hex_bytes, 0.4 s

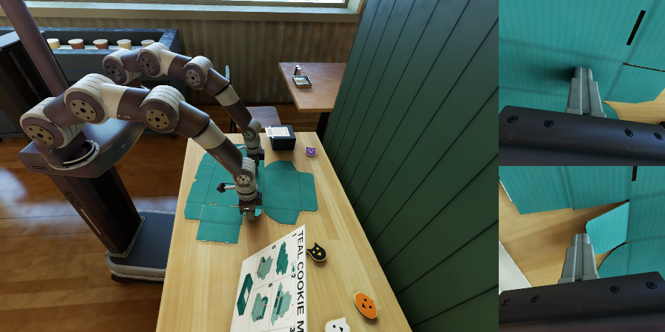R 28 711 484, 12 99 -2, 8 1 100, 0. L 50 749 749, 11 99 -1, 9 0 100, 0. Base. Camera 1545, 2 69 72, 100 -3 0

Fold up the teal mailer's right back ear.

7EE84F771800800800FFB7FF805801800800800FF5800800800
